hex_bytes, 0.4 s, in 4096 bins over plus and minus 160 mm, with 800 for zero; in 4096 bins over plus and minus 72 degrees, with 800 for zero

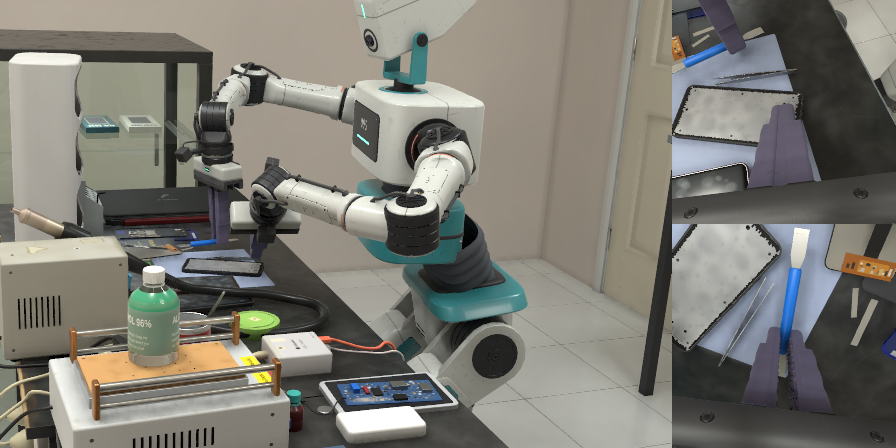R -212 607 1993, 5 100 3, -58 1 82, 9. L -128 594 1874, -15 68 71, 98 0 21, 0. Base. Camera 646, 1 27 96, 100 -5 0

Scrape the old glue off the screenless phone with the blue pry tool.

AFB7746FD8B49AEA61FFF71B7F88DA800800800FF2800800800
